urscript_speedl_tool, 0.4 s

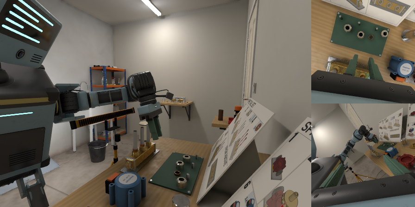R -421 48 241, 65 7 76, 68 39 -62, 110. L 6 192 568, 26 96 -10, -37 0 -93, 30. Camera 324, 0 13 99, 100 0 0

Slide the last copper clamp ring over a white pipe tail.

speedl(in_tool([0.000, 0.000, 0.000, 0.00, 0.00, 0.00]), a=5) # right
rq_move(0) # right
speedl(in_tool([0.106, 0.054, 0.163, 0.00, 0.04, -0.04]), a=5) # left
rq_move(186) # left
